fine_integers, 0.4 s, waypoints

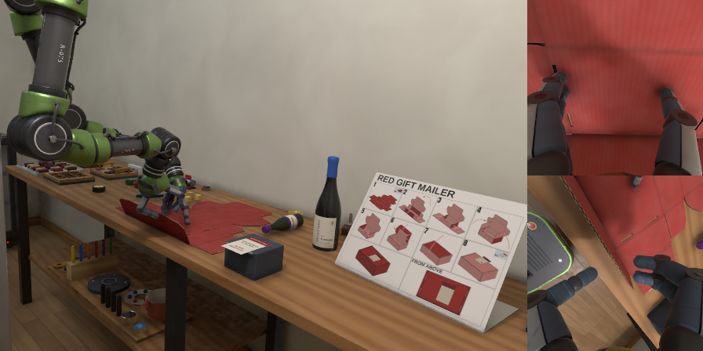R 366 -134 89, 44 7 -90, 85 -35 39, 45, tips 0 -31 129, 12 31 131, -12 31 131. L 505 41 16, 2 0 -100, 1 -100 0, 126, tips 0 74 146, 12 -73 147, -12 -74 147. Base. Camera -256 -1222 463, 67 72 -19, 74 -67 7
36579,-13398,8888,23558,16551,6039,4483,0,-3121,12938,1151,3072,13062,-1151,3072,13062,50499,4140,1634,-31374,-117,-237,12610,0,7444,14569,1151,-7334,14704,-1151,-7401,14676,0,0,0

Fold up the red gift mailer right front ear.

34589,-14581,9255,25508,15138,6120,4563,0,-3178,12938,1151,3080,13054,-1151,3080,13054,49740,4340,555,-31409,-95,-43,11604,0,6601,14878,1152,-6980,14803,-1152,-6076,15141,-6,-5,-3
